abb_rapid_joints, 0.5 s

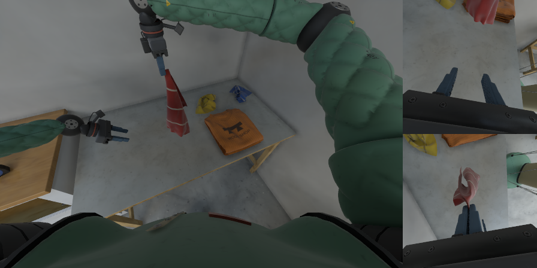R joints 98 15 -83 103 -81 97 -24, 647 158 1280, 0 0 -100, -91 -41 0, 2. L joints 97 91 -123 127 110 -33 -52, 544 393 997, 28 -65 -71, -91 -40 0, 50. Torso joints 803. Base. Head 0 53. Camera 137 7 1553, 60 0 -80, 0 -100 0
T_ROB_R: MoveAbsJ [97.8,14.6,-83.1,103.4,-81.0,96.6,-24.4], vmax, fine, tool0;
T_ROB_R: g_MoveTo 1.9;
T_ROB_L: MoveAbsJ [96.6,91.3,-122.6,126.8,110.0,-33.3,-52.1], vmax, fine, tool0;
T_ROB_L: g_MoveTo 50.3;
Set_torso [802.6];
Set_base [0.0,0.0,0.0];
Set_head [0.0,52.7];

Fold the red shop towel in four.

T_ROB_R: MoveAbsJ [97.4,14.5,-82.6,103.4,-81.5,97.0,-34.2], vmax, fine, tool0;
T_ROB_R: g_MoveTo 0.0;
T_ROB_L: MoveAbsJ [95.8,90.0,-123.0,125.5,117.6,-31.1,-59.9], vmax, fine, tool0;
Set_head [-0.1,52.6];
